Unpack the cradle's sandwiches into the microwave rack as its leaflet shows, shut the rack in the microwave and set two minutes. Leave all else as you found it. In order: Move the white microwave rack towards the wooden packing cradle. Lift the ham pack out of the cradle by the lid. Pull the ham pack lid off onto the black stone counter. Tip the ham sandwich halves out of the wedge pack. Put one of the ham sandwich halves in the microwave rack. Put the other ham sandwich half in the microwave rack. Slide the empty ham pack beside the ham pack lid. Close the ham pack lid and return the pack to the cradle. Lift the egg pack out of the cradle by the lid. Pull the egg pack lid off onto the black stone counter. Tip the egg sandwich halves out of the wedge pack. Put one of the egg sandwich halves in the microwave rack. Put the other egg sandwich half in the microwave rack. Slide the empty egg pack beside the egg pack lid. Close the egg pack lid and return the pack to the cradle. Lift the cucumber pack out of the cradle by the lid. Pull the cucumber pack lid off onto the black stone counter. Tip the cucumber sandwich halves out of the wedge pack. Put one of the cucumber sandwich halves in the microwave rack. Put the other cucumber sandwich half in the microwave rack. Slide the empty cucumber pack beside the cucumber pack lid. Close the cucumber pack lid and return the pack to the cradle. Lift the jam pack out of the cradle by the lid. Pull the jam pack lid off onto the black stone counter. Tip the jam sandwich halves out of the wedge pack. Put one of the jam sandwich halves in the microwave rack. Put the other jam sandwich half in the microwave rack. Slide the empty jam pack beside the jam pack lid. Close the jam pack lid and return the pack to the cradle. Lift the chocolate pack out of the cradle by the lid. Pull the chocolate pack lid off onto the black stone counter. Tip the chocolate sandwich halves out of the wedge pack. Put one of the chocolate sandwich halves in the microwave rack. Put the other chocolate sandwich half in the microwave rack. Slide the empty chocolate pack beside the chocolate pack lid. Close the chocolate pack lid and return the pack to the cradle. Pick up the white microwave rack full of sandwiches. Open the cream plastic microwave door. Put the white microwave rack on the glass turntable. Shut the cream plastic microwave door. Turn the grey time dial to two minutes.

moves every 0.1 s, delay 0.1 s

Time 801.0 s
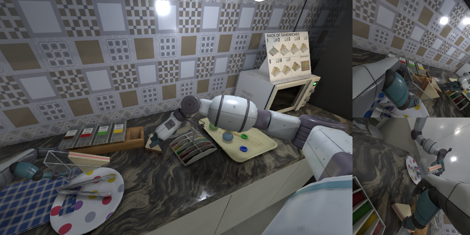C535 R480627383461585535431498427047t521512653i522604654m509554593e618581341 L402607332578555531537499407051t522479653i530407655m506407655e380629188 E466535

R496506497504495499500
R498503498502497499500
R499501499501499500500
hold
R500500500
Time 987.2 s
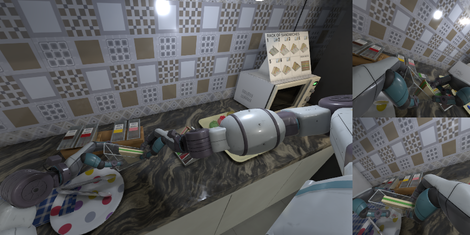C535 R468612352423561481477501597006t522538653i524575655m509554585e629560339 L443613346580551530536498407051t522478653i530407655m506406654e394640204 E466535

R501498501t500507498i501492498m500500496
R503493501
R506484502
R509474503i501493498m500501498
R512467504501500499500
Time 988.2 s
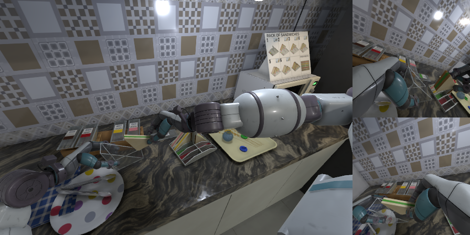C535 R477594357432571484475498597006t521538653i524574655m509555579e635551334 L438613346580551530536499407051t522478653i530407655m506406654e392639203 E466535

R511494510508498482500e492492508 L446497499501499498500
R511494510508498482500 L445495498501499498500
R511495510508497482500 L452496498501499498500
R511496510508497482500 L464497499501499499500
R511496510508498482500 L477498500
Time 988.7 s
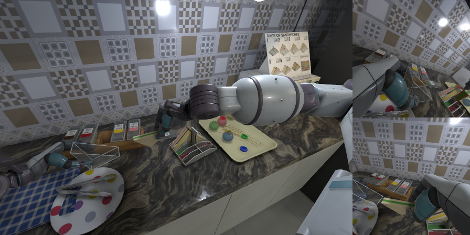C535 R484592362457590493470493595006t521538653i524574655m509555579e632548338 L414611345582547533537499407051t522478653i530407655m506406654e385633199 E466535

R511498510508498482500 L488499500
R512500510508498482500 L495499500
R512501511509498482500 L498500500
R512502510509498482500
R512504510508498482500e483495512
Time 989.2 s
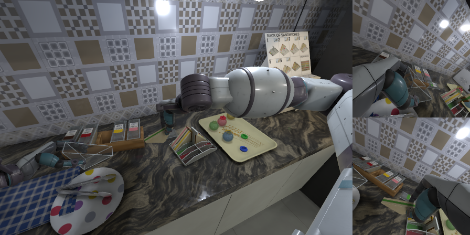C535 R491592367487599506464490593006t521538653i524574655m509555579e625547343 L408610345582548533538499407051t522478653i530407655m506406654e383632198 E466535

R512506511508498482500
R512508511508498482500
R513510510508498482500
R513510510509498482500
R513511510509498482500
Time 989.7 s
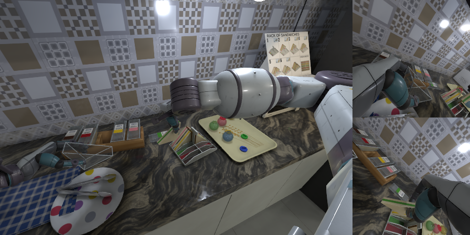C535 R500596373517597519457490590006t521538653i524574655m509555579e618546348 L409611345581548533538499407051t522478653i530407655m506406654e383632198 E466535

R513511510509498482500
R513511511508498482500e485500509
R514511511508498482500t502507499m500501499
R512510509508498484500
R509508506506499488500
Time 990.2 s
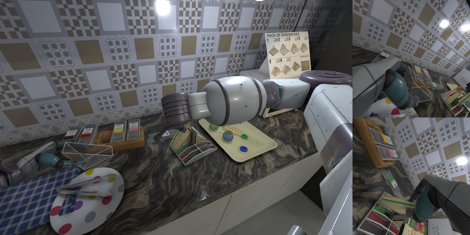C535 R508600379545583533451492587006t522538653i524574655m509556579e612546352 L409610345581548533538499407051t522478653i530407655m506406654e383632198 E466535

R506505504504499492500
R503503502
R501502501501500498500
hold
hold
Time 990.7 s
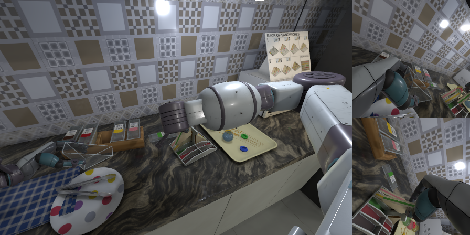C535 R511602381553576538449493586007t523538653i524574655m509556579e609548354 L409610345581548533538499407051t522478653i530407655m506406654e383632198 E466535

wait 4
Lt503461489m500513497
hold
hold
R503509503501502499500
R506519506501504497500
R506530506502505495500t500507498e489511505
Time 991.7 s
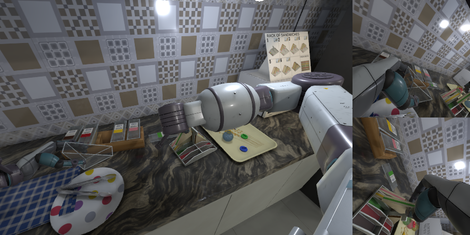C535 R511605382554576537451493587007t523538653i524574655m509556579e608548354 L409610345581548533538499407051t522478653i530407655m506406654e383632198 E466535

R504534505503504495500e485512506
R501531502503502495500e485511506
R499525500502501497500e489510505
R499516499502500499500e494507502
R501513499500500500500e499505500
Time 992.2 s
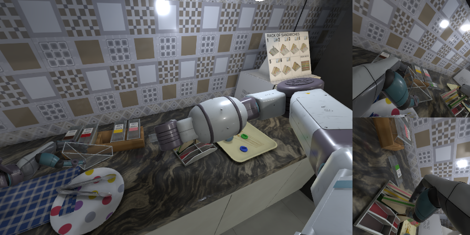C535 R513619383561570537455493589006t522539653i524574655m509556579e602554357 L409610345581548533538499407051t522478653i530406655m506406654e383632198 E466535

R502508501499500503500
R503506502497500505500
R503503502497499506500
R503502501497500506500
R504502501497500506500
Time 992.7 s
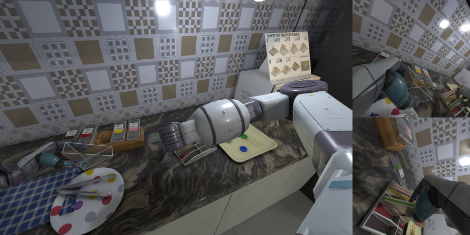C535 R513623384557575535455492589006t522539653i524574655m509556579e605555355 L408611345581548533538499407051t522478653i530407655m506406654e383632198 E466535

R503502502496500506500
R503502502497500505500
R502501501498500503500
R501501500499500502500
R501500501499500502500
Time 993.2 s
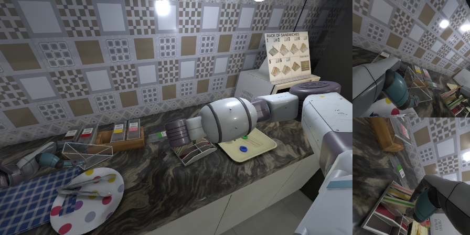C535 R514624384551580531456493589006t522539653i524574655m509556579e611555352 L408611345581548533538499407051t522478653i530407655m506406654e383632198 E466535

hold
R501500500
hold
hold
Rt499505499i501495499
Rt500502500i500498500
